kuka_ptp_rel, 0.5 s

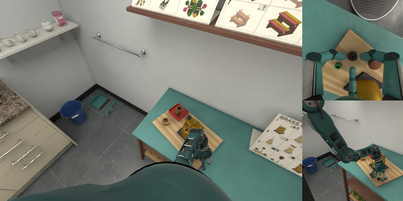R joints 15 17 63 -40 -86 -78, 425 -164 36, 0 0 -100, 36 93 0, 39, tips 0 -28 136, 24 14 136, -24 14 136. Torso joints 830. Base. Camera 101 27 918, 58 22 -78, 35 -93 0

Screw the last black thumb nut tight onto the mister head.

PTP_REL {A1 0.01, A2 2.44, A3 -9.57, A4 -0.53, A5 5.48, A6 4.63}
GRIP(30.6)
SET_thumb({thumb_x 0.0, thumb_y 6.1, thumb_z 0.0})
SET_index({index_x -4.1, index_y -1.9, index_z 0.1})
SET_middle({middle_x 4.2, middle_y -1.9, middle_z 0.1})
